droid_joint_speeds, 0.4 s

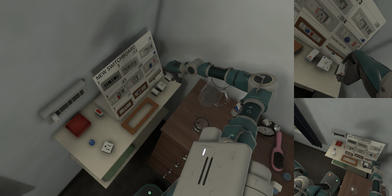R joints 80 82 -109 84 95 -19 -11, 521 -494 73, 8 -5 -100, 99 15 7, 24, tips 15 19 124, 16 73 125, 6 44 64, -10 41 57, -21 41 51. Torso joints 899. Base. Camera 151 141 1011, 31 -40 -86, -66 -74 11

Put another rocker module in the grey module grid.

[-0.05, 0.20, 0.13, 0.65, -2.09, -0.06, 2.04, 0.90, 0.000, 0.000, 0.000, 0.000, 0.000, 0.000, 0.000, 0.000, 0.000, -0.002, 0.002, -0.003, 0.000, 0.000, 0.000, 0.000, 0.000, 0.000, 0.000]
